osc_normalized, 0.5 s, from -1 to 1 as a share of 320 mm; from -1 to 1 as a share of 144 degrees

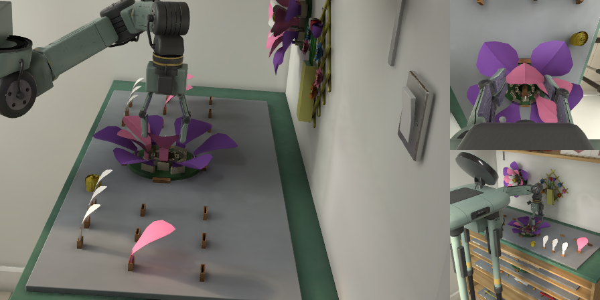R 590 -75 128, 0 0 -100, -100 1 0, 70. Base. Camera 668 -1512 695, 4 92 -39, 100 -1 8

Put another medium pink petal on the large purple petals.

[0.000, -0.001, -0.061, 0.000, 0.000, 0.000, -0.15, 0.000, 0.000, 0.000]
